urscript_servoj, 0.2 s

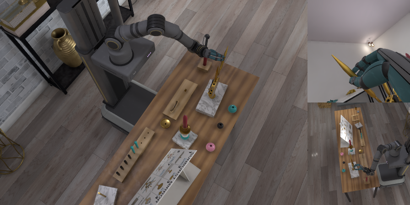R joints -20 57 18 93 39 -102 25, 604 191 1016, 99 13 3, 9 -79 61, 9, tips 12 29 105, 18 50 105, 3 49 105. Torso joints 538. Base. Camera 851 -629 2103, -33 34 -88, 83 55 -10
servoj([-0.3481, 0.9900, 0.3140, 1.6306, 0.6793, -1.7760, 0.4437])
rq_move(228)
set_thumb([0.012, 0.029, 0.105])
set_index([0.018, 0.050, 0.105])
set_middle([0.003, 0.049, 0.105])
set_torso([0.538])
set_base([0.000, 0.000, 0.0000])

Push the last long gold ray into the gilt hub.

servoj([-0.3400, 1.0016, 0.3068, 1.6368, 0.6724, -1.7811, 0.4614])
rq_move(255)
set_thumb([0.012, 0.031, 0.104])
set_index([0.018, 0.049, 0.105])
set_middle([0.003, 0.047, 0.104])
set_base([0.000, 0.000, 0.0005])
